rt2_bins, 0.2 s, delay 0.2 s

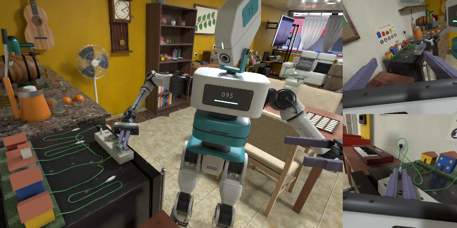R 322 -422 70, 94 31 -11, 31 -95 1, 11. L 422 214 291, 7 -100 -7, -99 -6 -15, 128. Base. Camera 962 -28 590, -88 -23 -42, -28 96 7

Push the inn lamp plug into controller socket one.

0 128 128 128 128 128 128 255 128 128 128 128 128 128 0 128 128 128
